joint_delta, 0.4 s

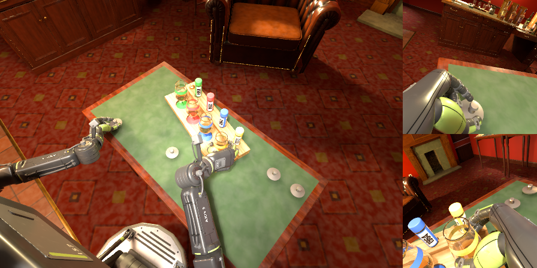R joints 19 20 -40 107 -23 -74 124, 557 -135 904, 69 38 -61, 48 -88 0, 47, tips 15 13 125, 24 74 125, 6 76 125, -10 43 56, -22 42 51. L joints -2 38 -32 109 -32 -73 153, 466 330 825, 82 -8 -57, -10 -99 0, 16, tips 15 -25 124, 15 -68 126, 6 -43 74, -10 -40 66, -21 -39 60. Torso joints 463. Base. Camera 189 -252 1578, 47 26 -85, 50 -87 1

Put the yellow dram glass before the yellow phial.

R500500500500500500500507t500495500i500504500m500504500r500500500l501499500 L500500500500500500500489t500493500i501510500m500500500r500500500l500500500 B500500500
